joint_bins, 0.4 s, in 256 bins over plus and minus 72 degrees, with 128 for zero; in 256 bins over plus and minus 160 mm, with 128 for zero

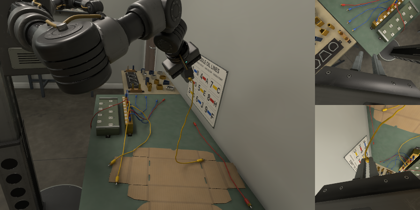R joints 72 81 -52 114 -65 1 34, 532 -449 1277, 63 31 -71, -77 12 -62, 10. L joints 115 67 -116 125 -59 11 80, 443 325 1183, 14 -38 -91, -94 -34 0, 27. Torso joints 923. Base. Camera 116 -1002 1496, 43 79 -44, 89 -44 9

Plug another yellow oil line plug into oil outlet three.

128 128 128 129 127 127 129 1 128 129 128 128 128 128 127 63 128 128 128 128
